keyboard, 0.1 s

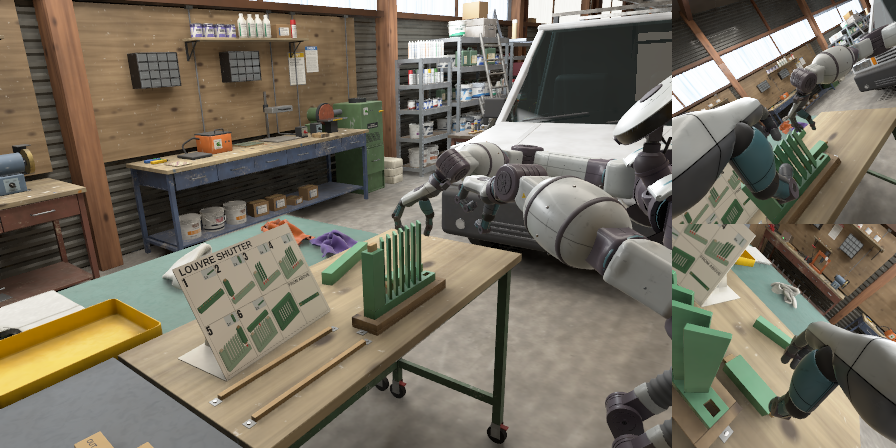R 232 527 1587, -2 100 5, -93 -4 38, 66, tips 21 15 153, 30 101 155, 6 101 155. L 324 383 1223, -16 87 47, 30 50 -81, 29, tips 24 -24 133, 24 -92 135, 9 -54 92. Base. Camera 708, -2 30 95, 100 6 0

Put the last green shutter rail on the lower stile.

R> f9 w4 k1 e4 j1
